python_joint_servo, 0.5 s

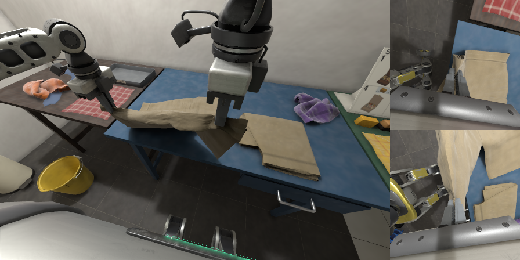R joints 113 16 -86 109 -65 92 9, 313 4 1067, 0 1 -100, 100 -9 0, 4. L joints 88 76 -83 105 91 -95 -65, 401 380 956, 0 -1 -100, 100 -9 0, 5. Torso joints 386. Base. Head 12 50. Camera 116 16 1255, 63 13 -77, 21 -98 0
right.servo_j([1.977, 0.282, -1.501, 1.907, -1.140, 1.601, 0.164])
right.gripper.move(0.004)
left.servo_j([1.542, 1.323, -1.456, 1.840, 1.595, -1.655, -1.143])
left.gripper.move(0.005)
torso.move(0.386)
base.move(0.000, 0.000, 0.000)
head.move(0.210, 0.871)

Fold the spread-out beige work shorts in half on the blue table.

right.servo_j([2.019, 0.292, -1.457, 1.935, -1.081, 1.634, 0.200])
right.gripper.move(0.000)
left.servo_j([1.536, 1.313, -1.459, 1.827, 1.584, -1.651, -1.147])
left.gripper.move(0.000)
